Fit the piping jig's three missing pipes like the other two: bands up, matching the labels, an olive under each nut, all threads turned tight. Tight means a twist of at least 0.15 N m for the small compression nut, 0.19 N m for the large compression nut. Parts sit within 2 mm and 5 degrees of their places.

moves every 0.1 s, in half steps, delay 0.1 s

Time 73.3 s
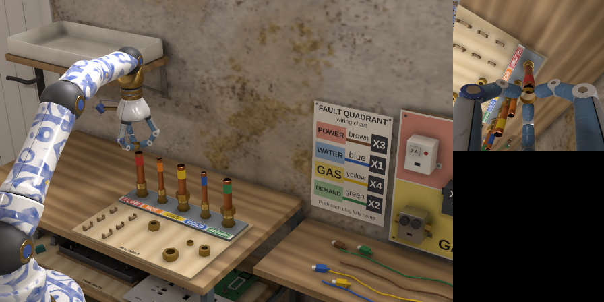C526 R436704677500600499557501582023t500480632i517508632m484509632e409638600

R504518500
R504520500
R503520502
R502520501
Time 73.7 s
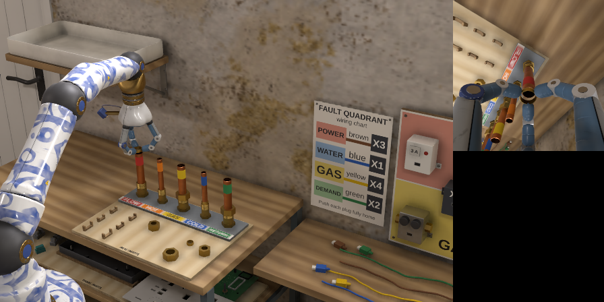C526 R437708677500600499557501582023t500480632i517508632m484509632e409639601

R500528500
R501538498
R500552500
R500564500
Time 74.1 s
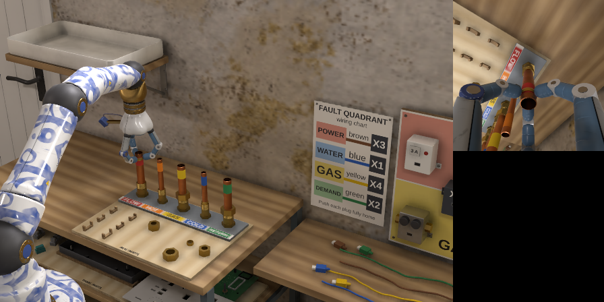C526 R437715677500600499557501582023t500480632i517508632m484509632e409640602

R500566500
R500558500503500499500
R500540500
R501522498i497499498m502498499
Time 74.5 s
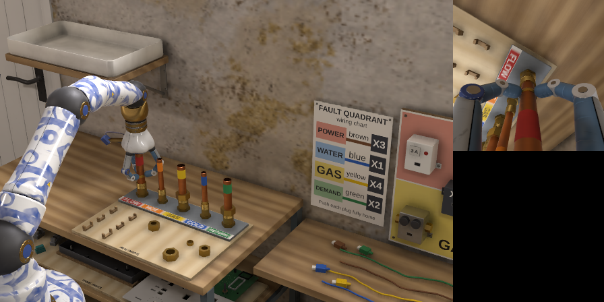C526 R437729677500600500557500582023t500480632i517508632m484509632e410643603

Rt500501500i499499500m501499500
Rt500499500i501500500m499500500
Rt500498500i501501500m499501500
Rt500498500i502501500m498501500
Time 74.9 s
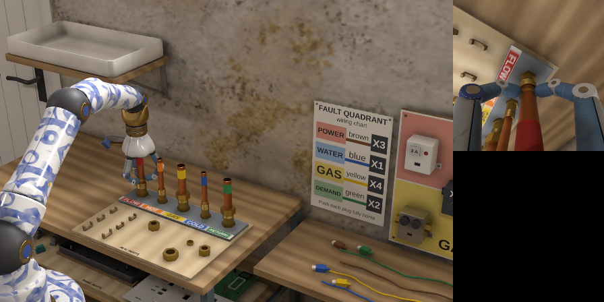C526 R437731677500600500557500582024t500479632i518509632m483509632e410643604

R500500500t500497500i502501500m498502500
Rt500497500i503502500m497502500
Rm497502500
Ri502502500
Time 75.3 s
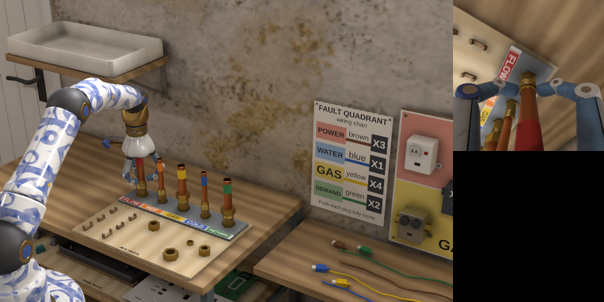C526 R437731677500600500557500582031t500476632i520510632m480511632e410643604

Rm498501500
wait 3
R500480500
R500456500
R499426497
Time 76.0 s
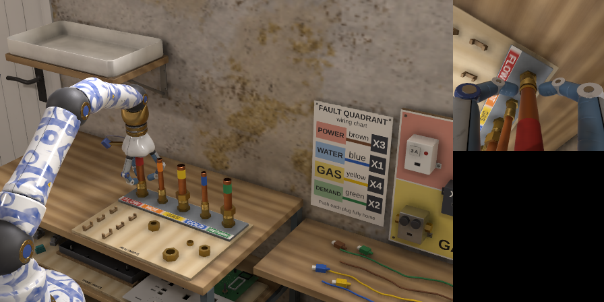C526 R437729677500600500557500582034t500475632i522512632m478512632e410643603

R501406494t500502500i498499500m502499500
R514410478497496501500t500503499i497499499m502499499
R527426456497492501500t500502500i498500500m502500500
R542450432500490500500i498499499m502500499
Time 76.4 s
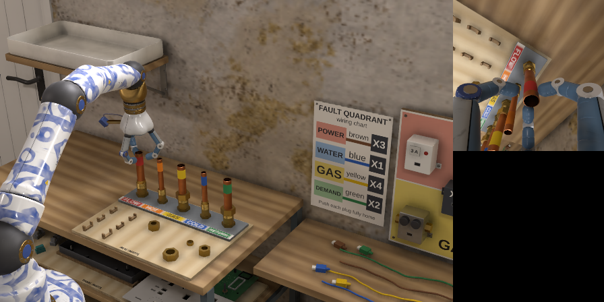C526 R438711675500600500556500583031t500477632i520511632m479511632e410637599

R554470413500490500500t500502499i495497497m504498498
R559484405498488499500t500503499
R559496405498486499500t500500501i501500501m499500501
R557506404497486501500m498501502
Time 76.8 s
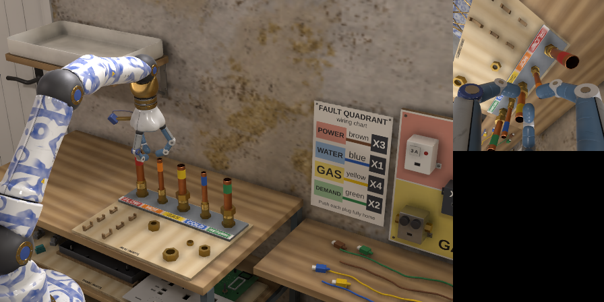C526 R449704657500600501548499587025t500479631i517510630m483510630e412626586

R559516405497486501500t500498501
R557530408498484499500i501501501
R555542412498484499500
R551554418498484499500
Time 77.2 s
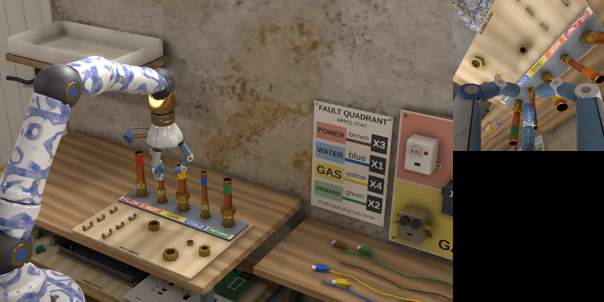C526 R461707637500600500538500593029t500478633i519511632m481511632e414620574

R546566425500484500500
R537578436499484502500
R532584449498484499500
R522570464498488499500
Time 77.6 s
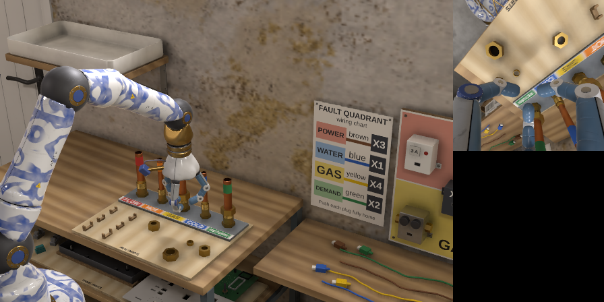C526 R471722620499600500526500597029t500478633i519511633m481511632e420620570

R513548480500492500500
R505524492
R502506497
hold
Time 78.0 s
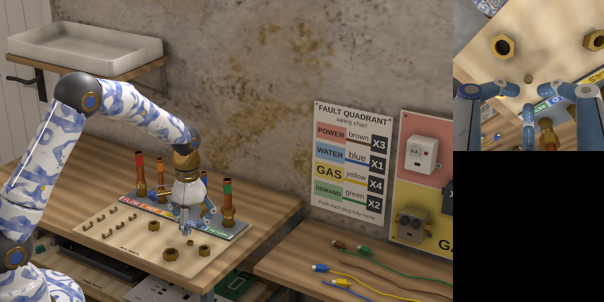C526 R474733615499600500520500598029t500477633i519511633m481511632e425623571

hold
R497510501
R497520501
R498534499498500499500
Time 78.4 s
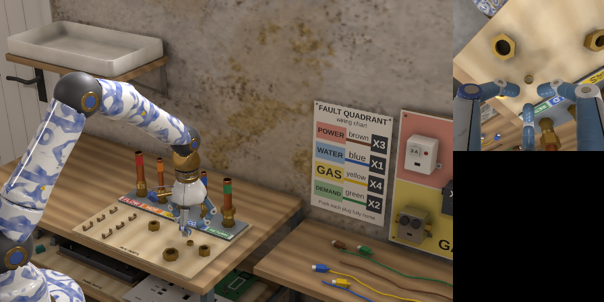C526 R474734615499600500520500598029t500477633i519511633m481511632e425623571

R498544499
R497542501
R498532499
R500520500
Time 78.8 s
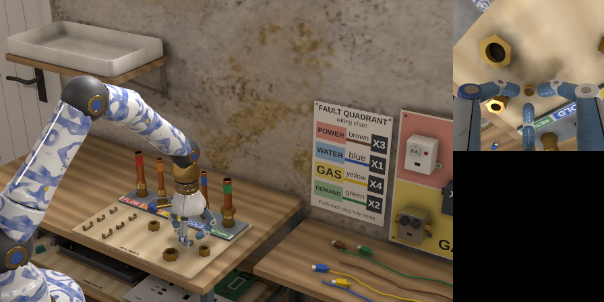C526 R473742615500600499520501598029t500477633i519511633m481511632e428626574

R500512500
hold
hold
Rt500503501i498499501m502499501
Rt500505501i496498501m504498501
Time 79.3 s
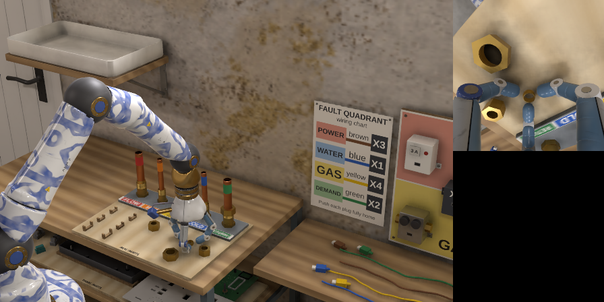C526 R473745615500600499520501598029t500477632i519511632m481511632e429627575

Rt500505500
Rt500504500i496498500m504497500
Rt500504500i496498500m505497500
Ri496498500
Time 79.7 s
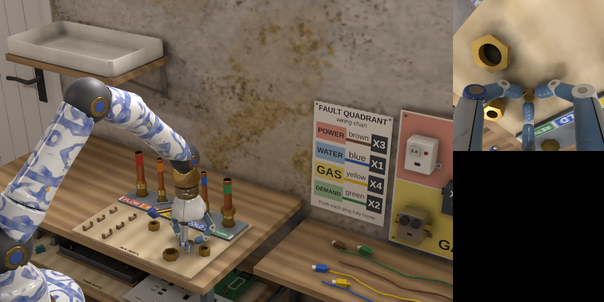C526 R473745615500600500520500598020t500483632i516509632m484509633e429627575

Rt500503500i496498500m504498500
Rt500500499i499499499m502499499
Rt500502498i496498497m504498497
Rm505498497
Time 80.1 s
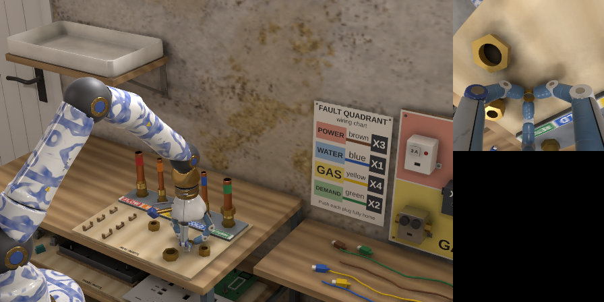C526 R473745615500600500520500598017t500484632i515508632m486508633e429627575

Ri495498498m505498498
hold
hold
R500498500i496498498
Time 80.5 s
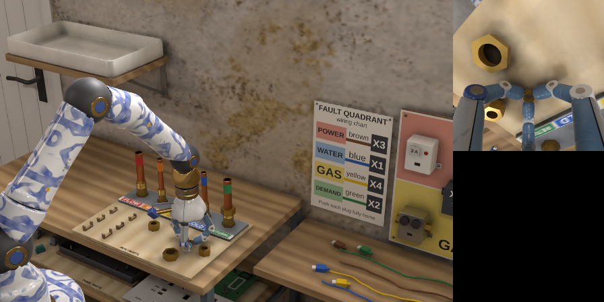C526 R473745615500600500520500598016t500484632i514508632m487508632e429627575

R499488502
R496466507500504500500
R492444516500508500500
R485424531500512500500
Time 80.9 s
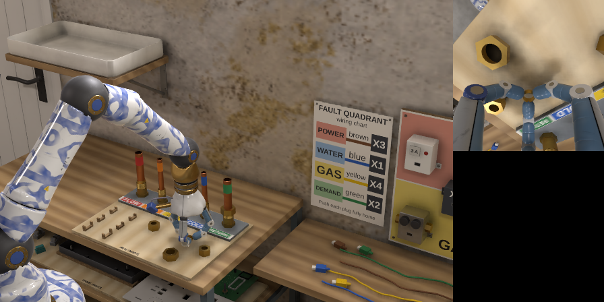C526 R473740616500600499522501598016t500484632i514508632m487508632e427626574

R479412546500516500500
R472412560502518501500
R467418572501518503500
R464428581499518502500
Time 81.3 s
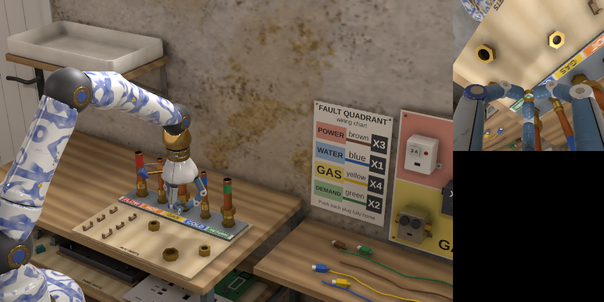C526 R468722627500600500534500594016t500484632i514508632m487508632e420621573

R461436586500518500500m504497497
R459446592500518500500
R457458596502518501500
R458470598502518501500
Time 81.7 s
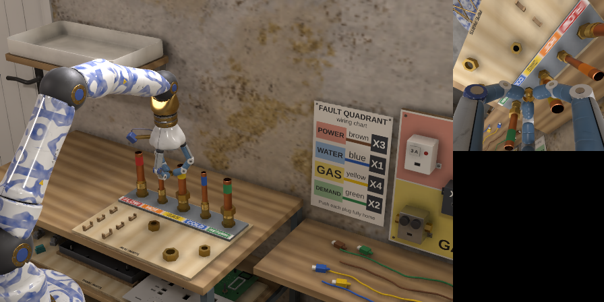C526 R460708646500600499546500589015t500484632i514508632m487507632e416623580

R458478594500516500500
R465488575500512500500
R477496552502508501500
R489498526
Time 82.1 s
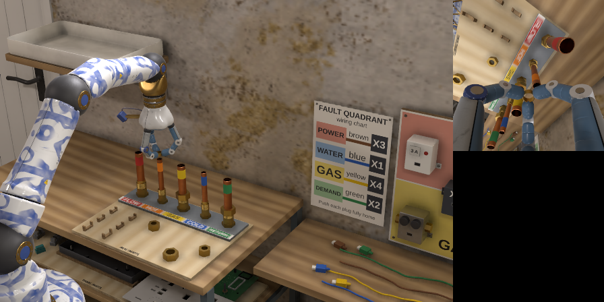C526 R452704664500600499555501583015t500484632i514508632m487507632e414632592

hold
hold
hold
hold
hold
